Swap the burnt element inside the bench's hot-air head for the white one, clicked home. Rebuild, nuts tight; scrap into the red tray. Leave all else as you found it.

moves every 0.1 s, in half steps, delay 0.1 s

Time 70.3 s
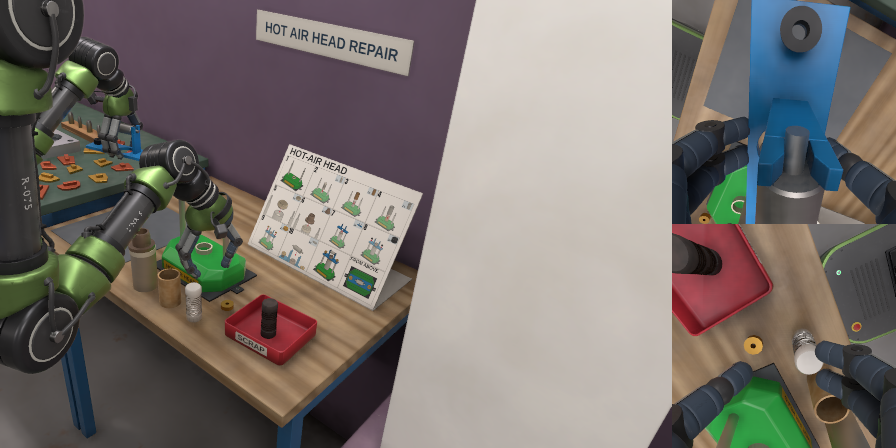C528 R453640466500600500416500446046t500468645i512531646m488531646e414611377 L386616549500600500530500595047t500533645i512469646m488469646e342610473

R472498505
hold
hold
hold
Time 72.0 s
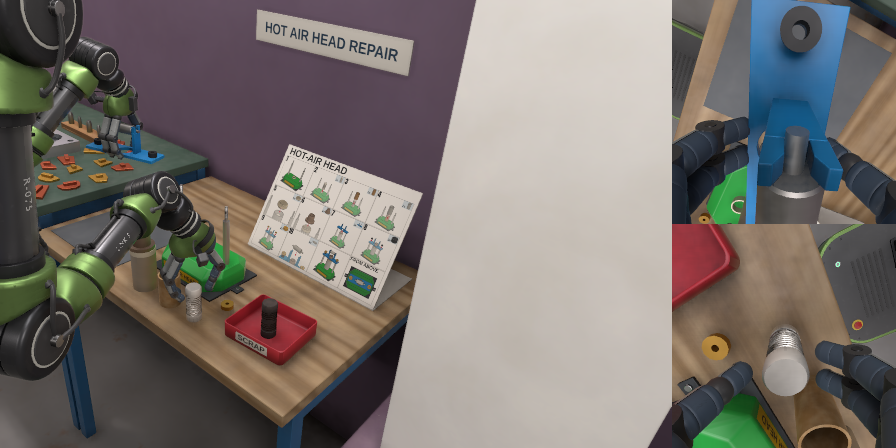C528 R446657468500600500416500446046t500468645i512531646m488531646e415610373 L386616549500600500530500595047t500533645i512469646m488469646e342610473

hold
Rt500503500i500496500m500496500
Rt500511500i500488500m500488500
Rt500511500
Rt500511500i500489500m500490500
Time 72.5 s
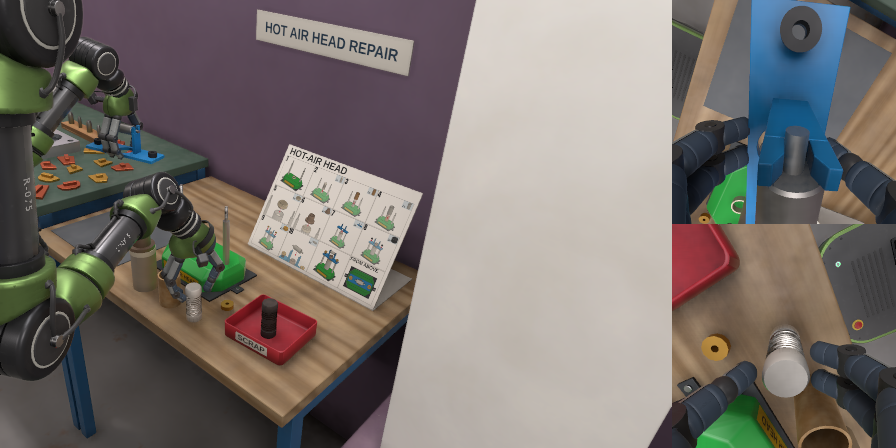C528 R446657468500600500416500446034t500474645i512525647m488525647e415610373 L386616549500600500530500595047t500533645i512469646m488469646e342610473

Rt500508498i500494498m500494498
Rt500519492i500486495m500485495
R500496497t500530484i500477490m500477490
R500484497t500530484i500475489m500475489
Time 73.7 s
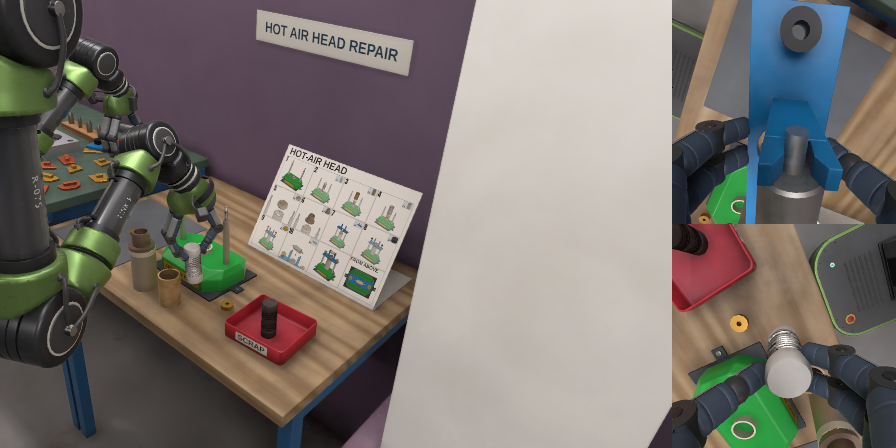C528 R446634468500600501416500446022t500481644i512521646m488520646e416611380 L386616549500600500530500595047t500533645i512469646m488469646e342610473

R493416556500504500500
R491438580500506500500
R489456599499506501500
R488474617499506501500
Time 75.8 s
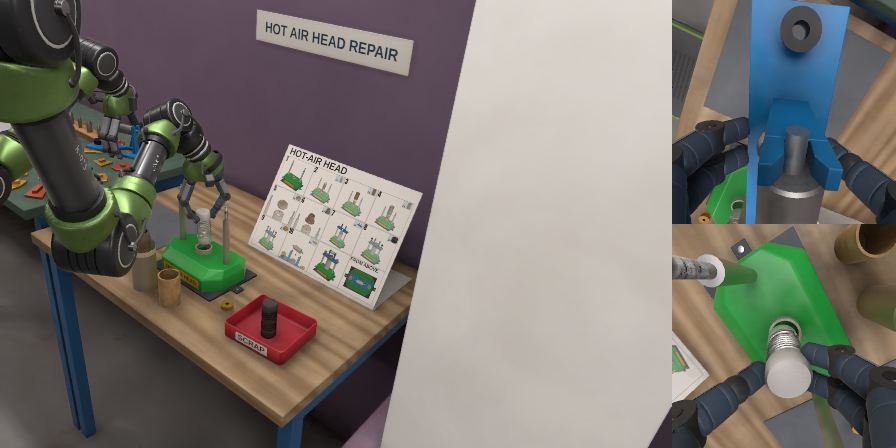C528 R442637513499600500411499455022t500481644i512520646m488520646e420606422 L386616549500600500530500595047t500533645i512469646m488469646e341610473

R501516499497500506500
R500520497
R500520497
R500518497
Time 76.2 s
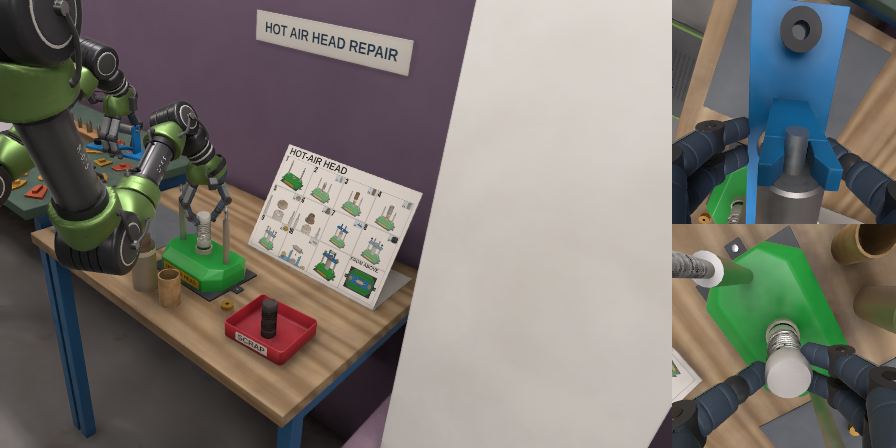C528 R442639513496600497411495454022t500481644i512520646m488520646e421606423 L386616549500600500530500595047t500533645i512469646m488469646e342610473

R500518497
hold
R500506497
hold
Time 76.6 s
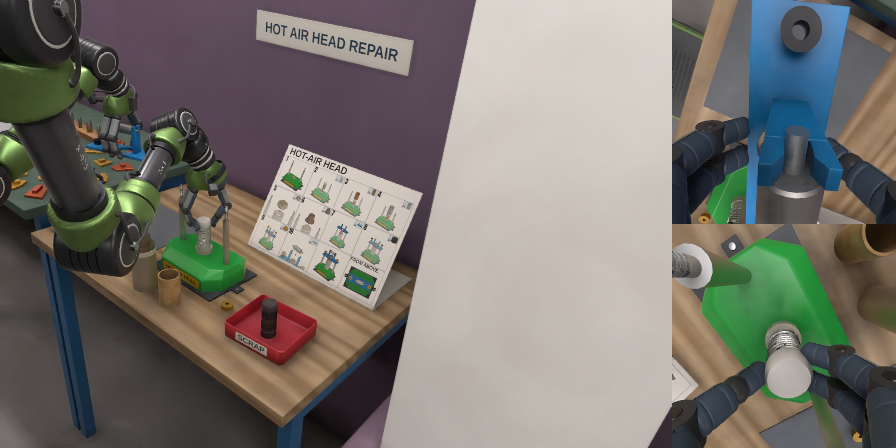C528 R442643513495600497411495454022t500481644i512520646m488520646e421606422 L386616549500600500530500595047t500533645i512469646m488469646e341610473

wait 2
R500504497
R500510497
R500516497 Lt500471491i500523494
R499522496t500527487i500472487
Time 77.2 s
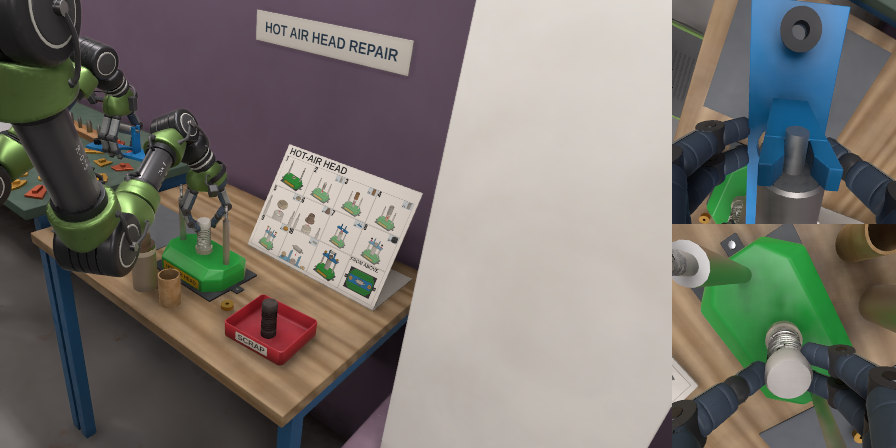C528 R442643513496600498411495454022t500481644i512521646m488520646e421606422 L386616549500600500530500595047t500533645i512469646m488469646e341610473

R500526494
R500528494499500501500
R502530496t500529484i500474489m500474489
R500534497
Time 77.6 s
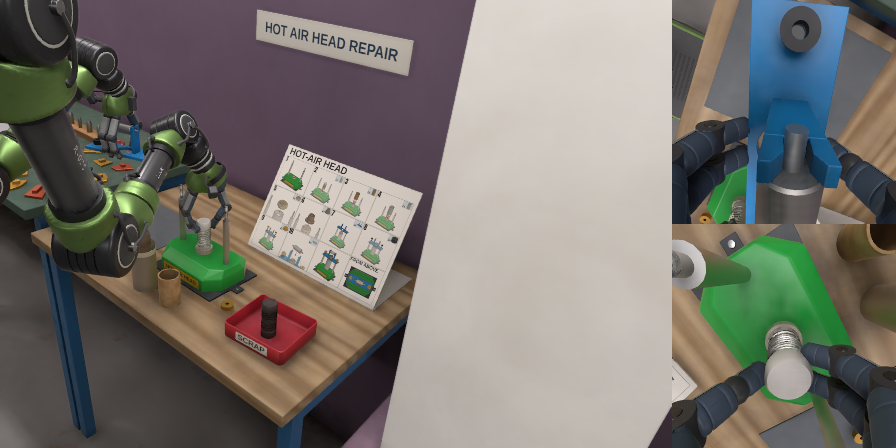C528 R442644513496600498411495454022t500481643i512521646m488520646e421606422 L386615548500600500530500595047t500533645i512469646m488469646e342610473

hold
hold
hold
R499518496
R499506496
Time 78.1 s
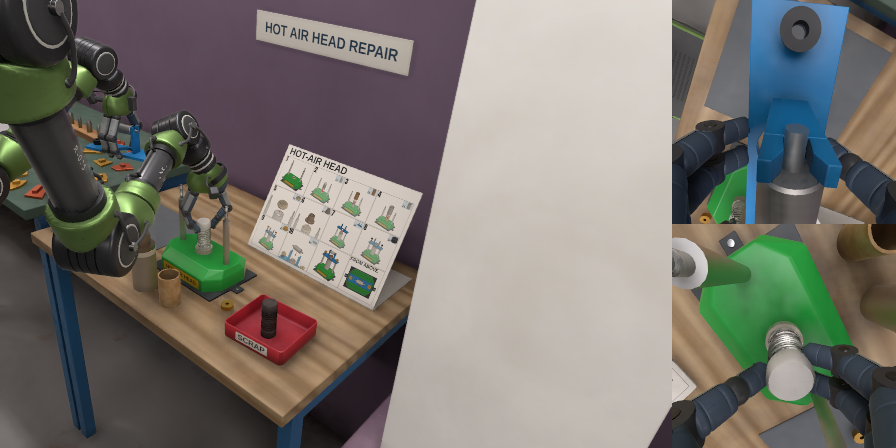C528 R442644513495600498411495454022t500482642i512521645m488520645e421606423 L386615548500600500530500595047t500533645i512469646m488469646e342610473

R499498496
R499492496
R499490496
hold
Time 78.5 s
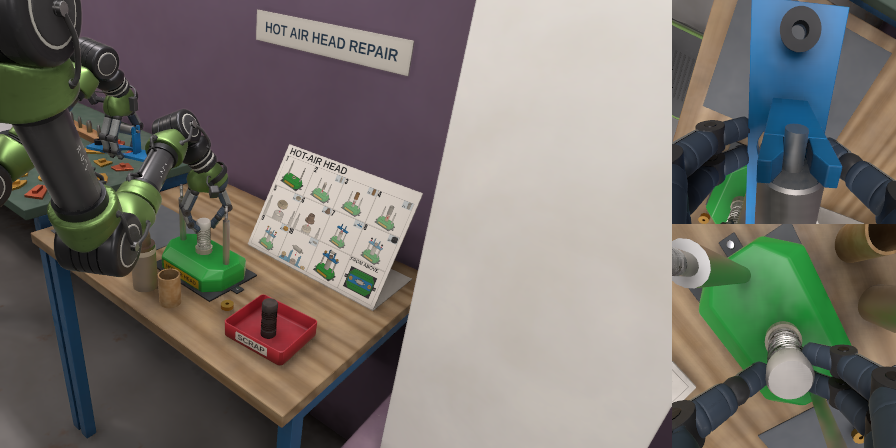C528 R442644513494600497411494454022t500482642i512521645m488520646e421606423 L386616549500600500530500595047t500533645i512469646m488469646e342610474

hold
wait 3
R500496497t500516494i500486496m500486496
Rt500501500i500499500m500499500
R500482497t500499500i500501500m500501500
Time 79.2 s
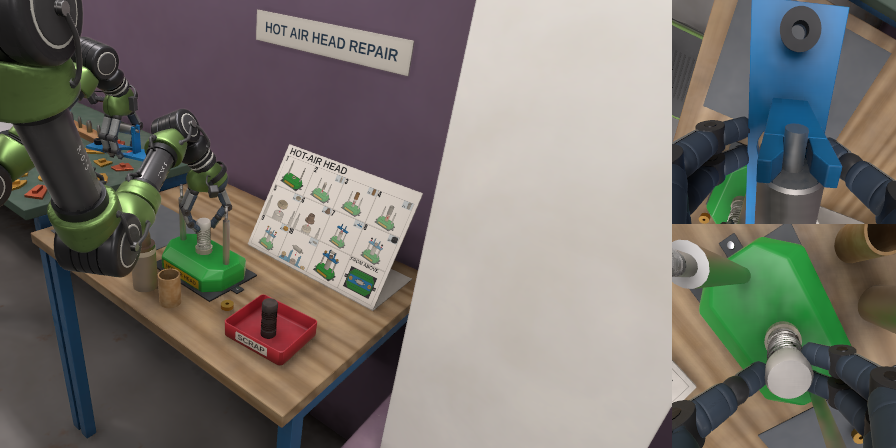C528 R442643513495600497411494454022t500481643i512521646m488520646e421606422 L386616549500600500530500595047t500533645i512469646m488469646e341610473

R499464496t500498500i500502500m500502500
R499436493t500497499i500503499m500503499
R497418486500498500500t500501499i500499499m500499499
R491416470501494499500t500492501i500508500m500509500 L500494497
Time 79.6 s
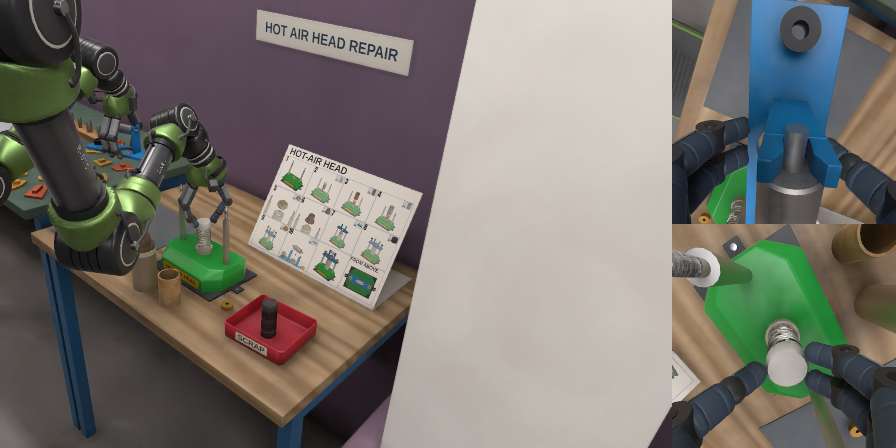C528 R442640513495600498411495454028t500478643i512524646m488523647e421606423 L386616549500600500530500595047t500533645i512469646m488469646e341610473

R484424449501490499500t500485502i500514501m500515501
R473446420502486496500t500485502
R465468397502482496500t500490501m500509500
R459488385502480496500t500495501
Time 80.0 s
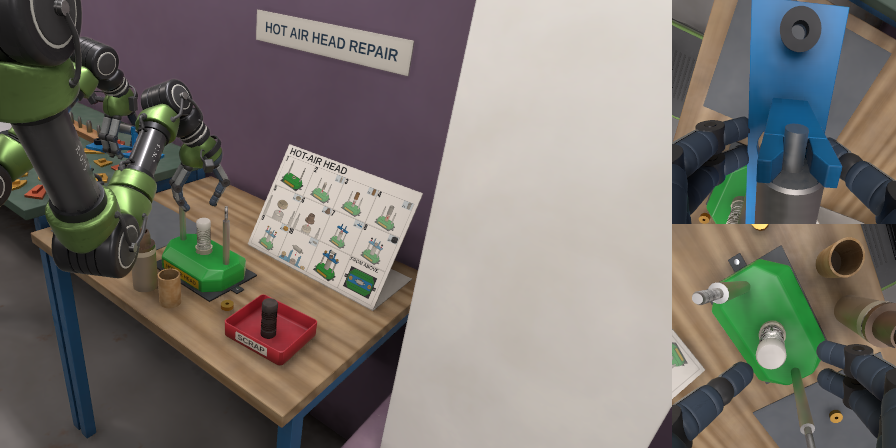C528 R440626506496600499413496450051t500466645i512534647m488534647e420607420 L386616549500600500530500595047t500533645i512469646m488469646e342610473

R459504382503478497500
R464524393503480497500i500501500
R471544412500484497500
R479566437500488497500
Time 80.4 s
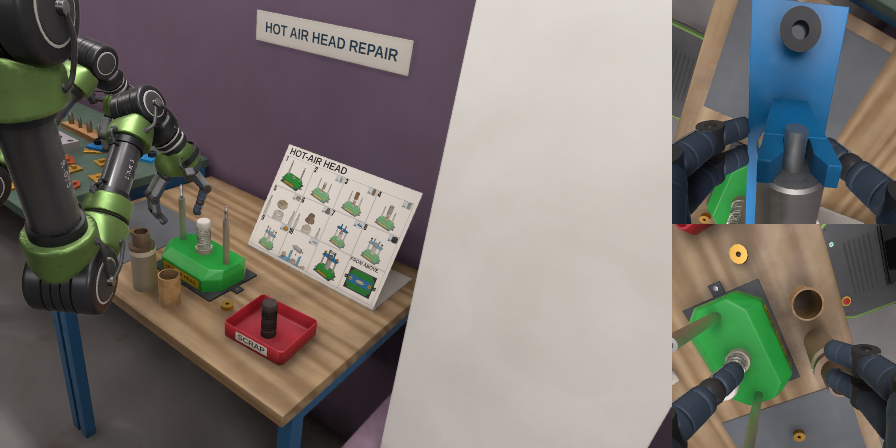C528 R434625490499600500419499442060t500461646i512537647m488538646e418611401 L386616549500600500530500595047t500533645i512469646m488469646e342610473

R485580459
R493578476
R496564487
R497538494
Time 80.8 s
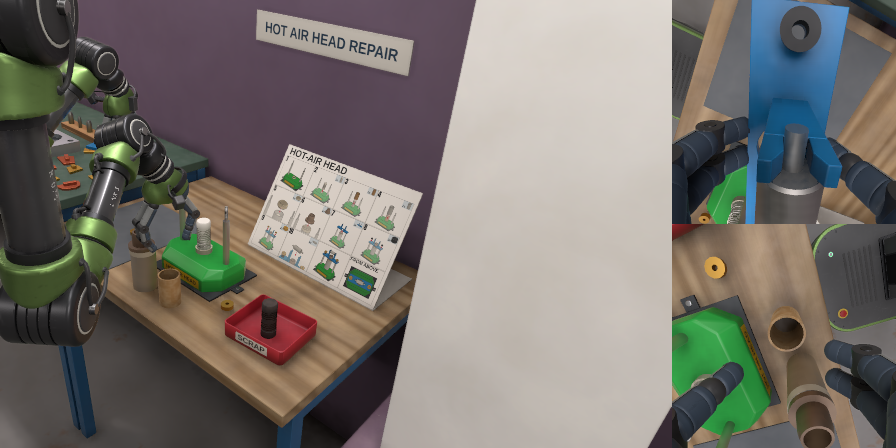C528 R430637480500600500423500436060t500461646i512538647m488538646e418612388 L386616549500600500530500595047t500533645i512469646m488469646e342610474

hold
hold
R500500497
R500500497
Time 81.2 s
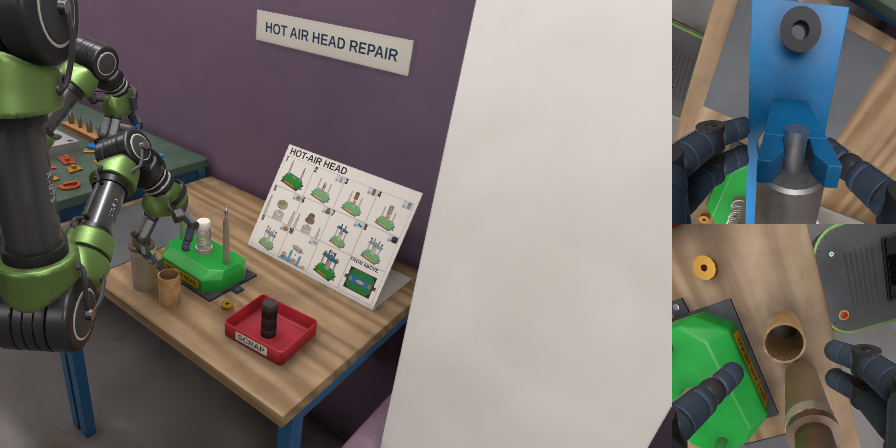C528 R430642479500600500423500436060t500461646i512538647m488538646e418612385 L386616549500600500530500595047t500533645i512469646m488469646e342610474

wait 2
R499520499
R499542499
R499568499
R499578499
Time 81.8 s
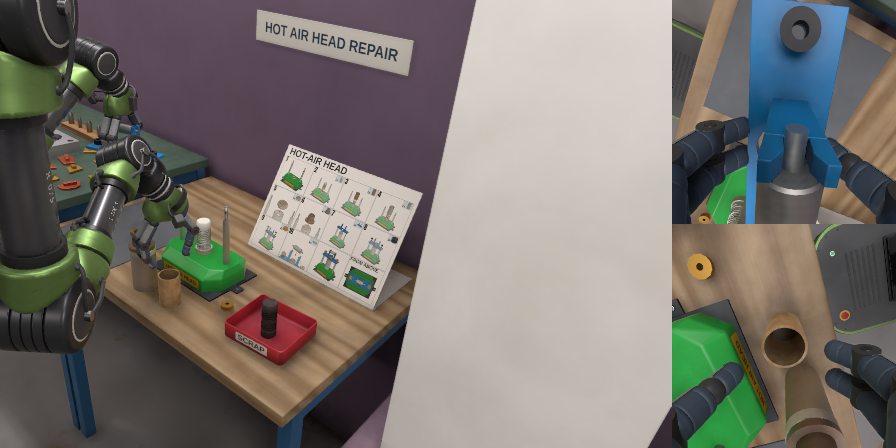C528 R430646480500600500423500436060t500461646i512538647m488538646e418612385 L386616549500600500530500595047t500533645i512469646m488469646e342610473

R499572499
R499556499
R499534499
hold
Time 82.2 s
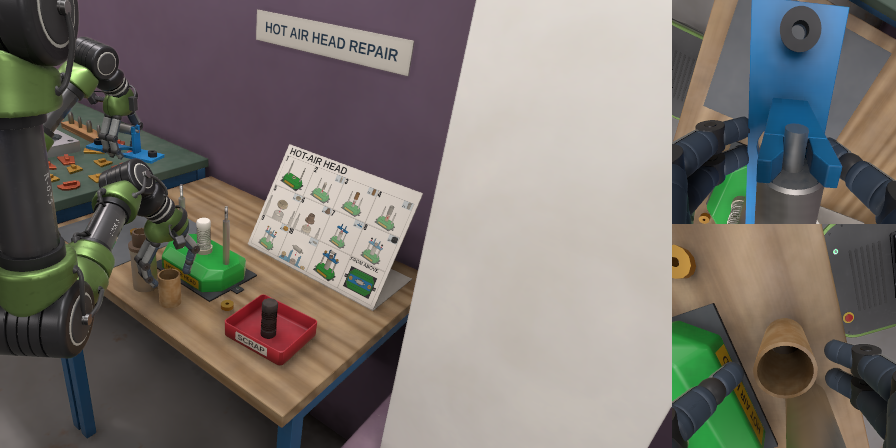C528 R430658480500600500423500436060t500461646i512538647m488538646e418612383 L386616549500600500530500595047t500533645i512469646m488469646e342610473

hold
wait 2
Rt500509500i500491500m500492500
Rt500512500i500488500m500488500
Rt500512500i500488500m500488500
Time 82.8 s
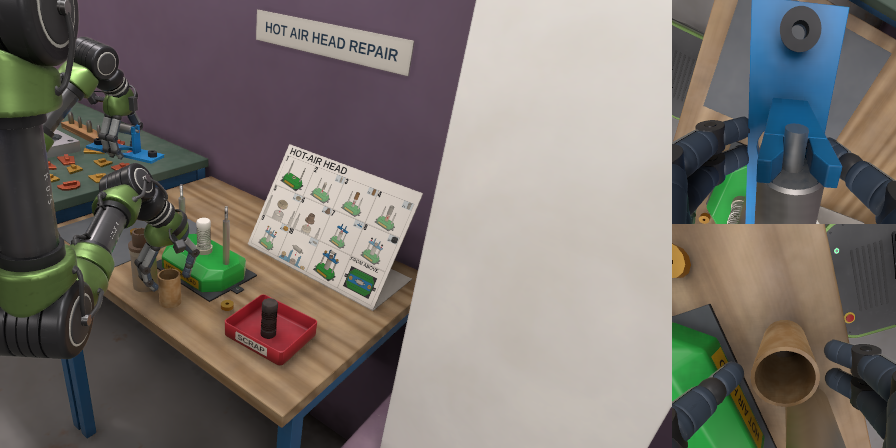C528 R430659480500600500423500436057t500462646i512537647m488537647e418612382 L386616549500600500530500595047t500533645i512469646m488469646e342610473

Rt500503500i500498500m500498500
Rt500505498i500496499m500497499
Rt500508497i500494498m500495498
R500492497t500509497i500493498
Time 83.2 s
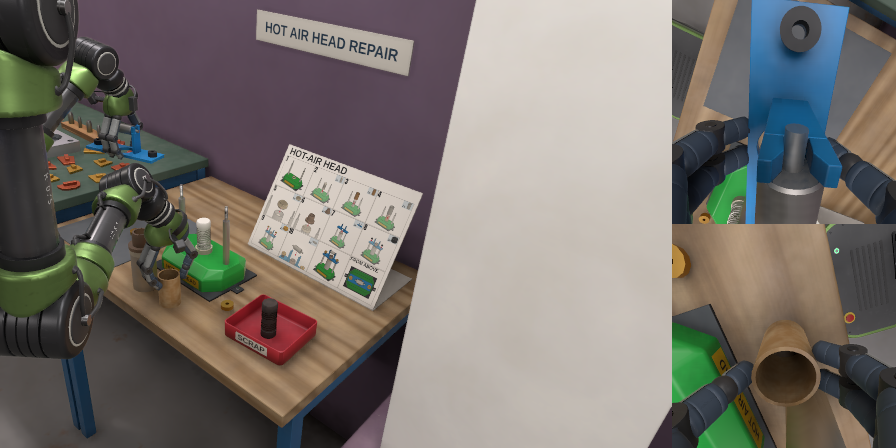C528 R430659480500600500423500436042t500470646i512529647m488529647e418612382 L386616549500600500530500595047t500533645i512469646m488469646e342610473

R500478497i500492498m500493499
R500456497
R499434499
R500410500
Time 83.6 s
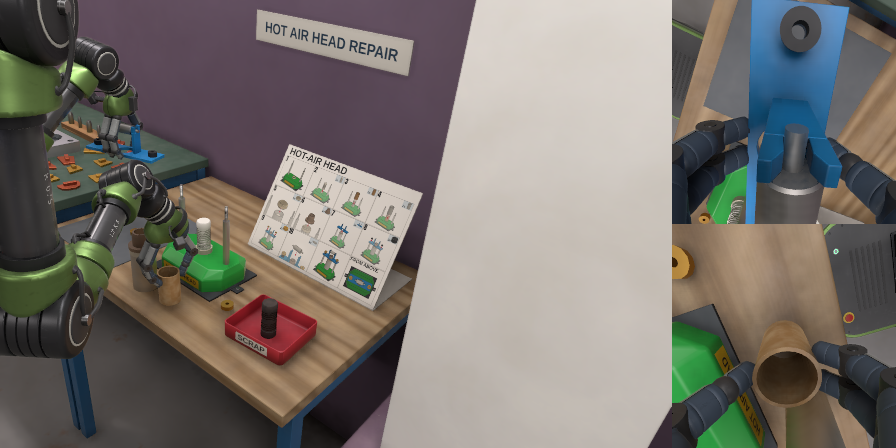C528 R430656480500600500423500436039t500472645i512528647m488528646e418612382 L386616549500600500530500595047t500533645i512469646m488469646e342610473

R500390503
R504382510500502500500
R508384520500504500500
R515394539500508500500
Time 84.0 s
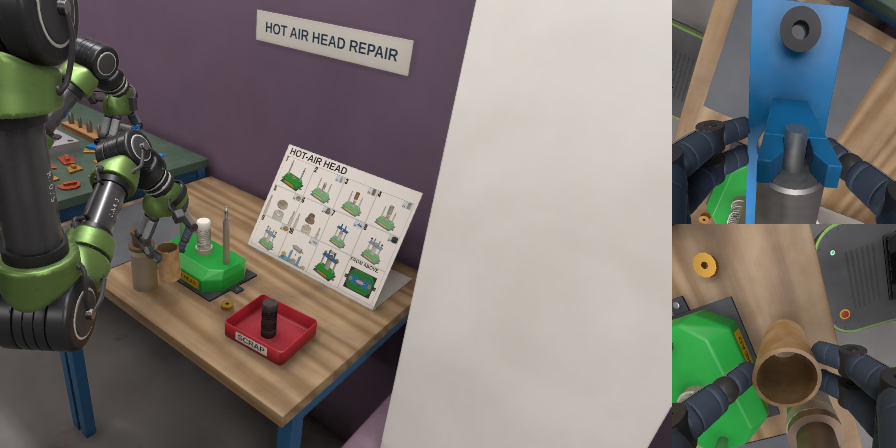C528 R430643480500600500423500436039t500472645i512528646m488528646e418612387 L386616549500600500530500595047t500533645i512469646m488469646e342610473

R520404556500510500500
R525418573500514500500
R532430588500516500500
R536442598500520500500
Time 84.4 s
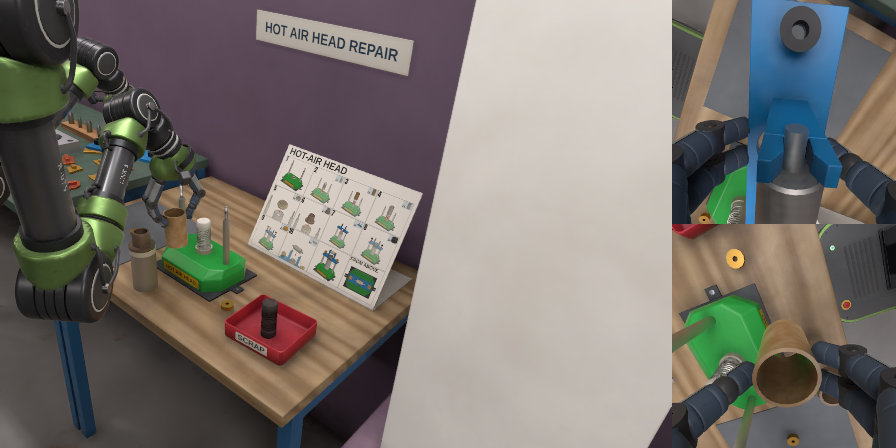C528 R433624489500600500420500441039t500472645i512528646m488528646e418611403 L386616549500600500530500595047t500533645i512469646m488469646e342610473

R539450604500520500500
R535468594500518500500
R528492576501516499500
R519516549
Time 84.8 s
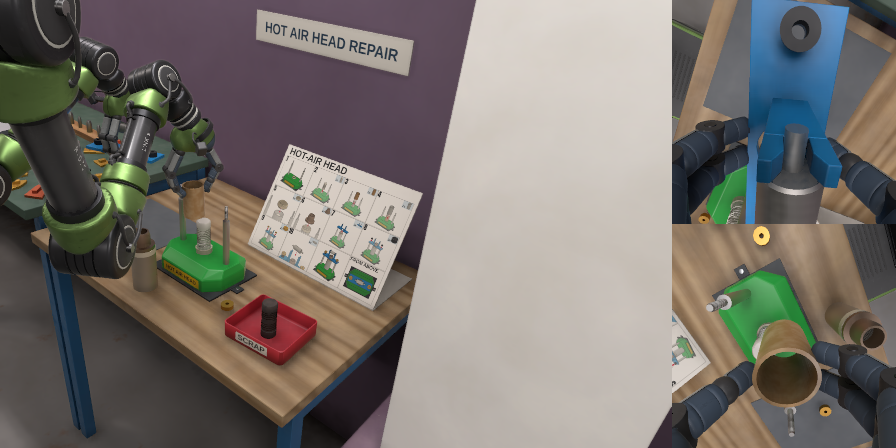C528 R439616506500600500414500450039t500472645i512528646m488528646e420606423 L386616549500600500530500595047t500533645i512469646m488469646e342610473

R511530526501506499500
R504530510
R501520501
hold
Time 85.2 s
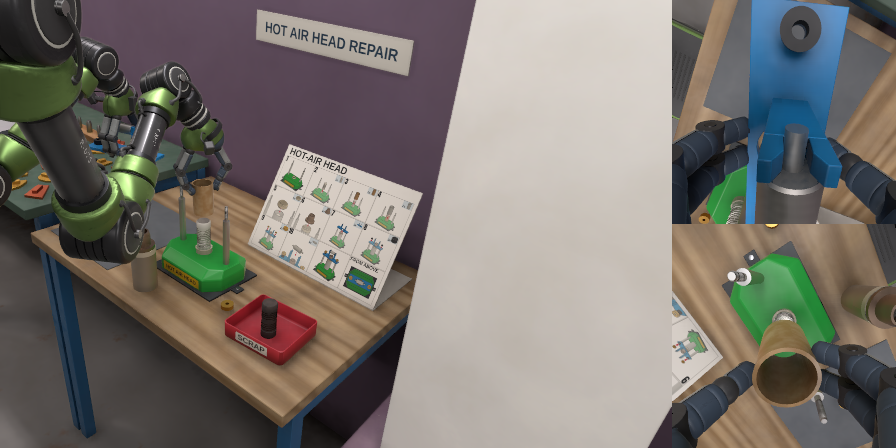C528 R442619513500600500411500454039t500472645i512528646m488528646e421604428 L386616549500600500530500595047t500533645i512469646m488469646e342610473

hold
hold
hold
R500500497501500504500
R500504497500500506500
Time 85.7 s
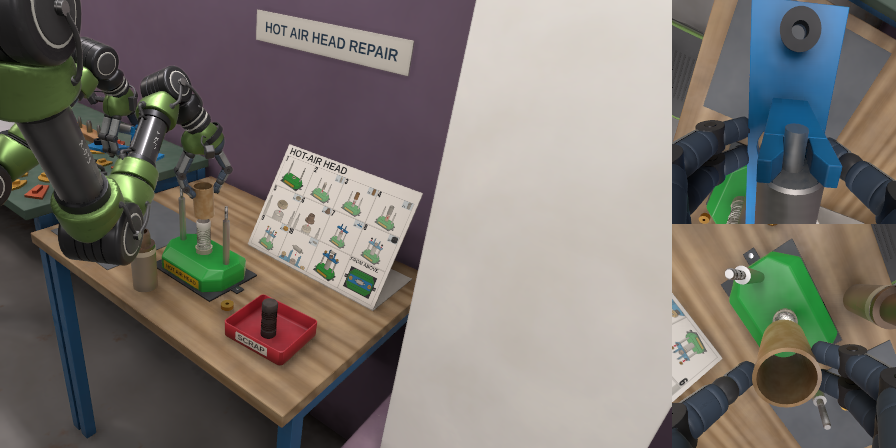C528 R442621513500600500411500454039t500472645i512528646m488528646e421604427 L386616549500600500530500595047t500533645i512469646m488469646e342610473

R500520497500500506500
R500540497
R500560497
R500572497
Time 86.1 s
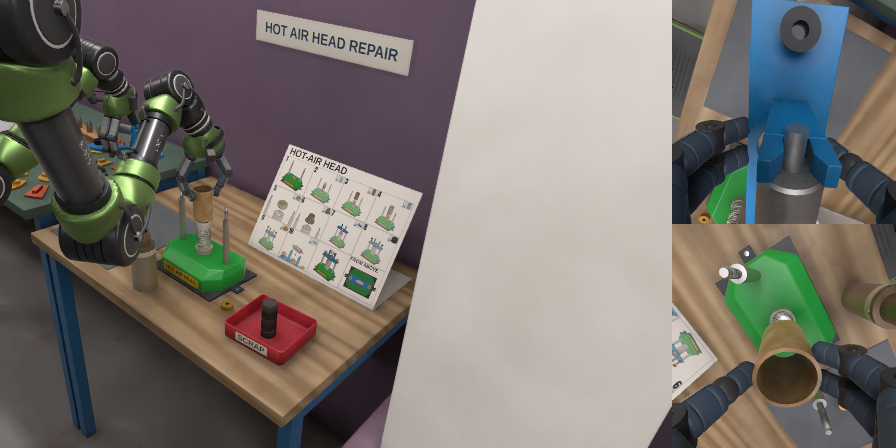C528 R441624513497600500411498454039t500472645i512528646m488528646e421604426 L386616549500600500530500595047t500533645i512469646m488469646e342610473

R500578497
R500578497
R500564497501502501500
R500550497
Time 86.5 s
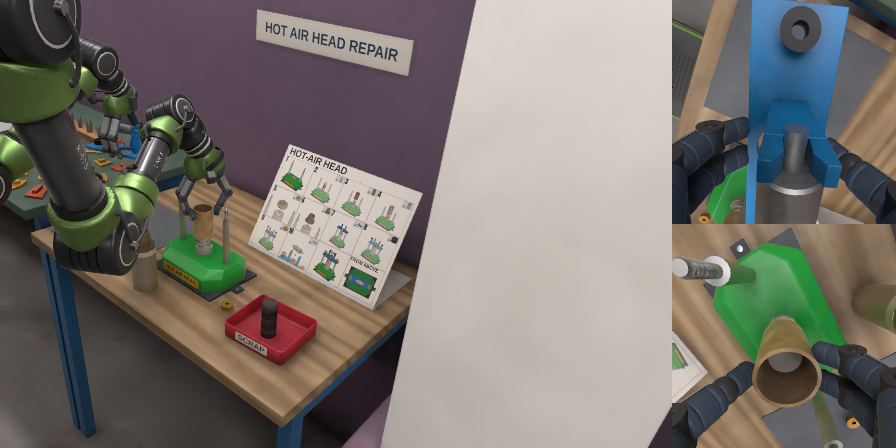C528 R442636513497600500411498454039t500472645i512528646m488528646e421606422 L386616549500600500530500595047t500533645i512469646m488469646e342610473

R500536497
R500528497
R500518497
hold
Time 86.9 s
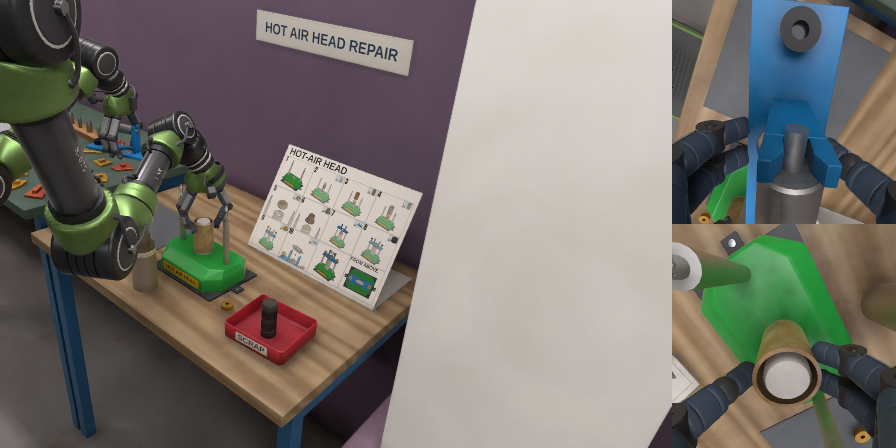C528 R442644513497600500411497455039t500472645i512528646m488528646e421607421 L386616549500600500530500595047t500533645i512469646m488469646e342610473

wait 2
Rt500503499i500496499m500496499
Rt500500501i500500501m500499500
Rt500499500i500502500m500502500
Rt500498500i500503500m500503500
Rt500497500i500504500m500504500
hold
Rt500498500i500502500
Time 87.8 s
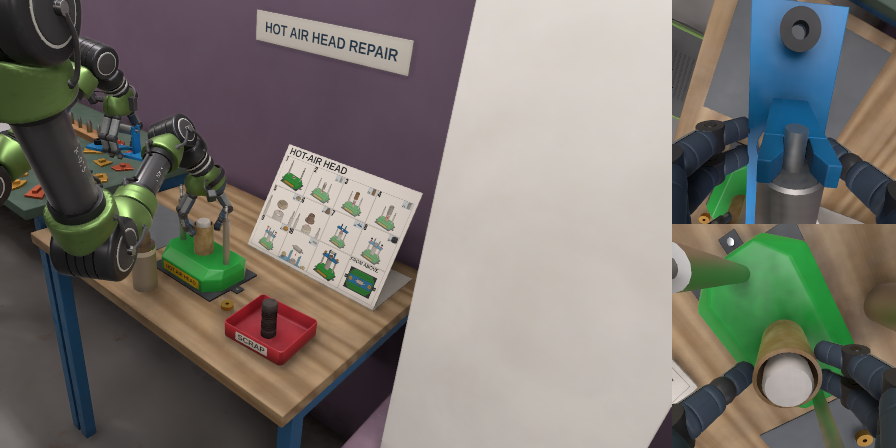C528 R442645513497600500411497455045t500469645i512532647m488531646e421607420 L386616549500600500530500595047t500533645i512469646m488469646e342610473

Rt500498500
R499490496t500493500i500506500m500506500
R499474496
R499452496
R500426497500498500500t500497500
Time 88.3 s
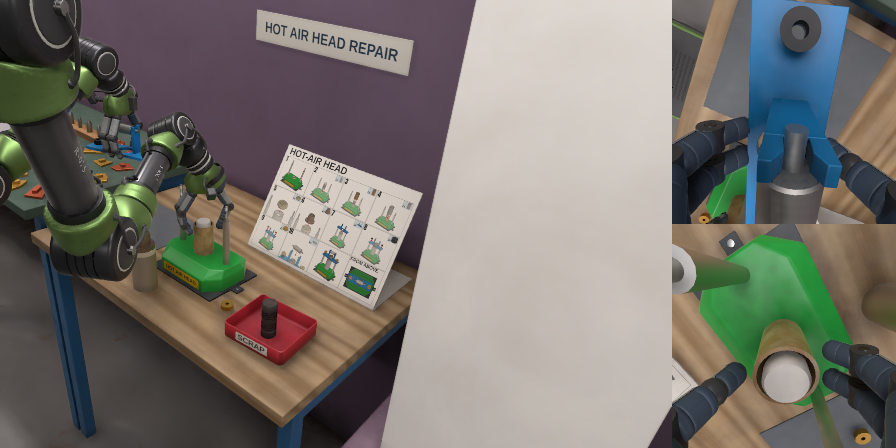C528 R441644513497600500411497455056t500463645i512536647m488536647e421607420 L386616549500600500530500595047t500533645i512469646m488469646e342610473

R493412493
R481406485499496499500
R464416474499492499500t500496500i500504500m500504500
R447430462500488497500
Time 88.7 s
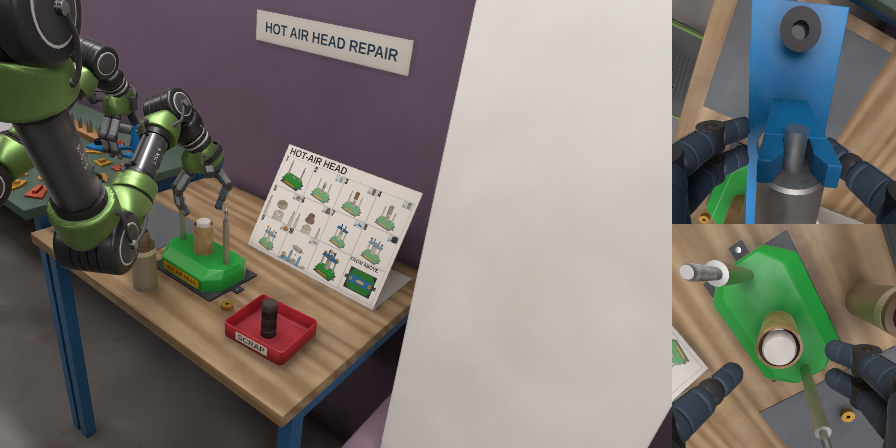C528 R440629512497600500412497453061t500461645i512538647m488538646e421606423 L386616549500600500530500595047t500533645i512469646m488469646e342610473

R429450449501484499500m500504500
R412470437500482497500
R403486430500480497500
R401494429500478497500
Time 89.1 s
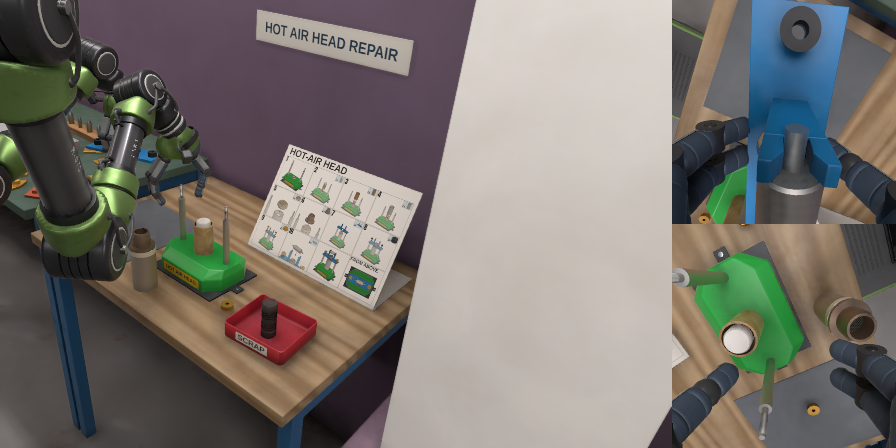C528 R428622504499600500416499446068t500457645i512542647m488542646e417607419 L386616549500600500530500595047t500533645i512469646m488469646e342610473

R412498437499480499500
R432500452500484500500
R455500468
hold
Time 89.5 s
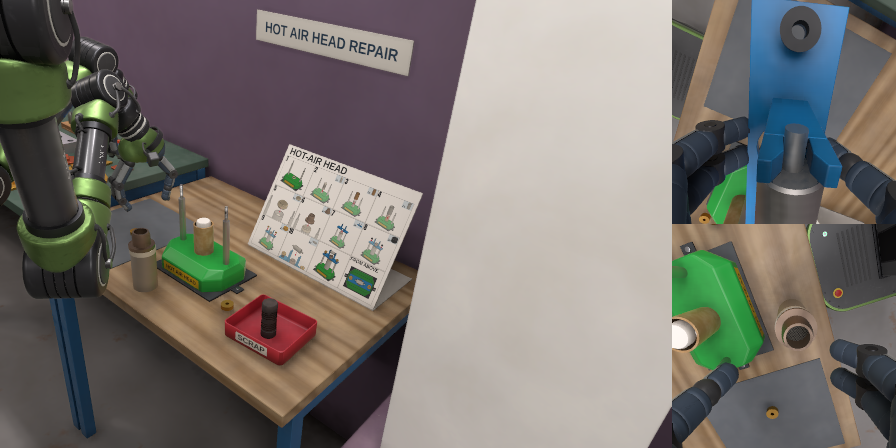C528 R414621495500600500422500437068t500457645i512542647m488542646e414610411 L386616549500600500530500595047t500533645i512469646m488469646e342610473

R492498491
hold
hold
R499518496
R499540496
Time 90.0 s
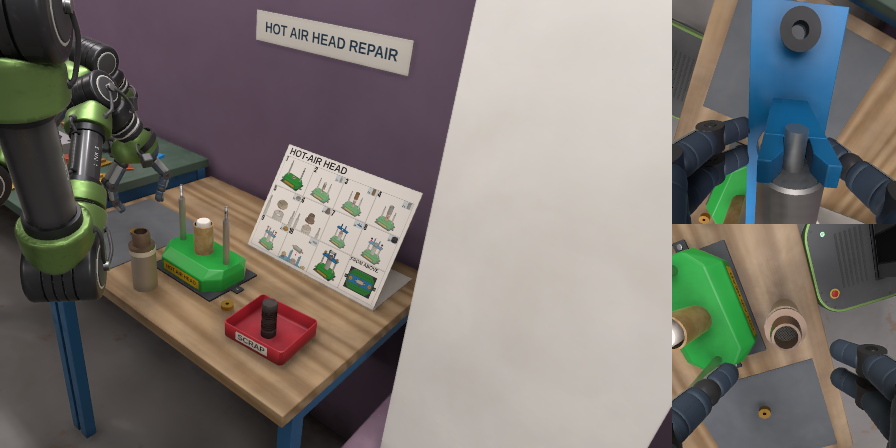C528 R412621493500600500423500436068t500457645i512542647m488542646e414610409 L386616549500600500530500595047t500533645i512469646m488469646e342610473

R499568496
R499588496
R499602496
R499608496
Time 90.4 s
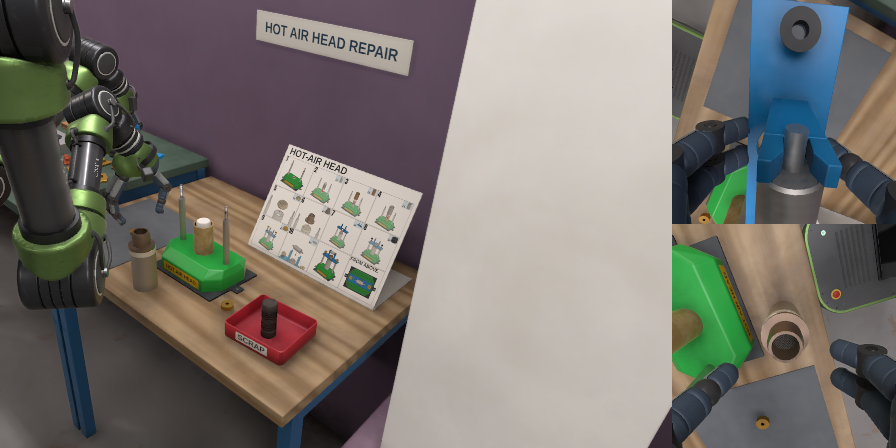C528 R412630493500600500423500436068t500457645i512542647m488542646e415611405 L386616549500600500530500595047t500533645i512469646m488469646e342610473

R499602496
R499592496
R499570496
R499552496
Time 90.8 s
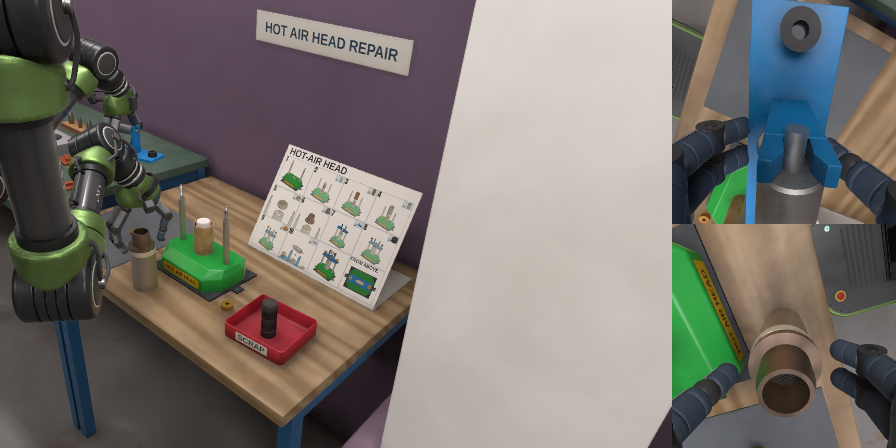C528 R412648493500600500423500436068t500457645i512542647m488542646e416611399 L386616549500600500530500595047t500533645i512469646m488469646e342610473

R499530496
hold
hold
hold
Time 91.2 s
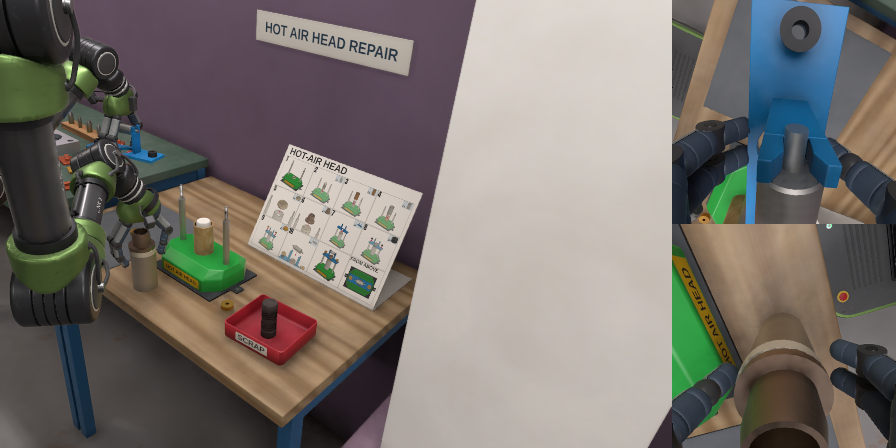C528 R412655493500600500423500436068t500457645i512542647m488542646e416612398 L386616549500600500530500595047t500533645i512469646m488469646e342610473

hold
Rt500509500i500492500m500492500
Rt500512500i500488500m500488500
Rt500512500i500488500m500488500
Rt500502500i500499500m500499500
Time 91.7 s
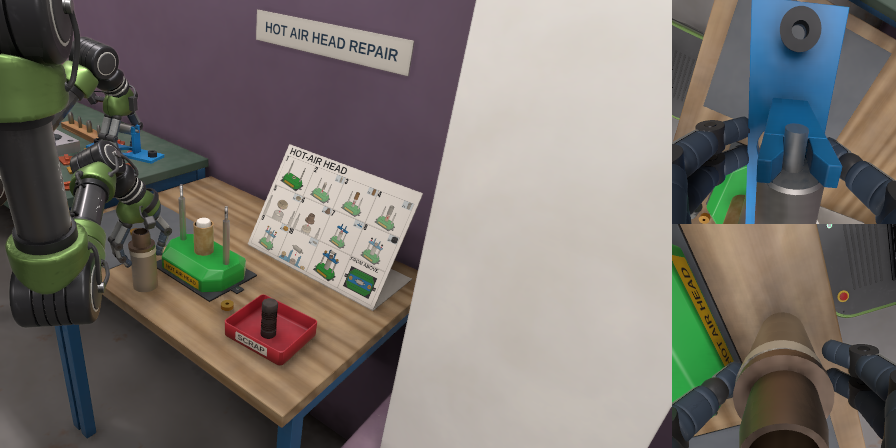C528 R412655493500600500423500436056t500464645i512536647m488537647e416612398 L386616549500600500530500595047t500533645i512469646m488469646e342610473

Rt500504499i500498499m500498499
Rt500510497i500493498m500494498
Rt500515496i500490497m500490498
Ri500491498
R500490497t500516497i500487498m500487498
R500476497
R499454499
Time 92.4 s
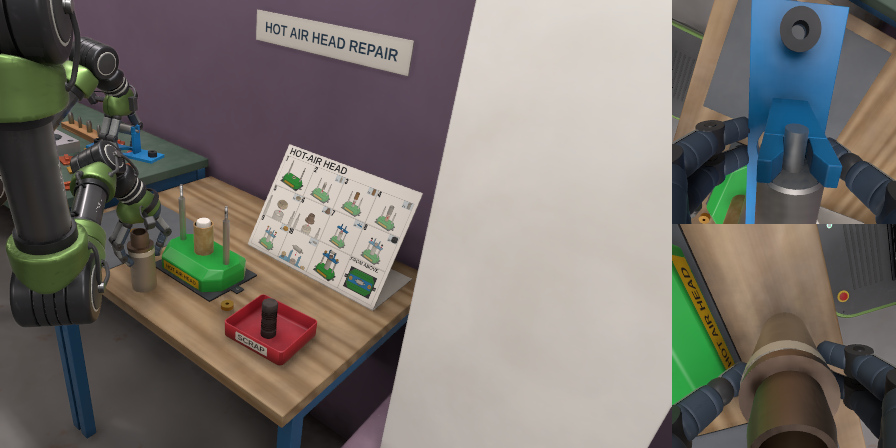C528 R412655493500600500423500436046t500469644i512532646m488532646e416612398 L386616549500600500530500595047t500533645i512469646m488469646e342610473

R500430500i500486497
R500404500
R503384500
R511376503500502500500
